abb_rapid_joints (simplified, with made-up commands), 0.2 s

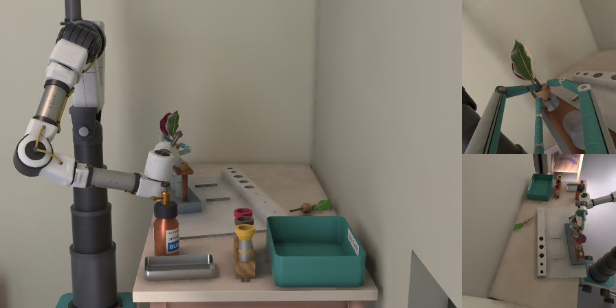R joints -23 39 -7 107 -54 69 -132, 297 -72 199, 7 100 -2, 46 -5 -89, 24, tips 0 -6 199, 22 13 200, -20 11 199. Torso joints 475. Base. Camera 442 -2296 705, 2 97 -24, 100 -2 0
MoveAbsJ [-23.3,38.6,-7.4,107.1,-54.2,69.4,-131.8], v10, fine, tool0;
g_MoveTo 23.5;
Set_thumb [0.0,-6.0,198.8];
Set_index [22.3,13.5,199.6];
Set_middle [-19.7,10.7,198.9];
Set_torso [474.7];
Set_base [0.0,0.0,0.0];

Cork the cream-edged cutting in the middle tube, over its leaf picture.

MoveAbsJ [-23.1,38.4,-7.8,106.1,-54.6,69.6,-132.5], v40, fine, tool0;
g_MoveTo 8.9;
Set_thumb [0.0,-1.3,197.3];
Set_index [13.2,7.7,197.0];
Set_middle [-13.2,7.9,197.1];
Set_base [0.0,0.1,0.0];
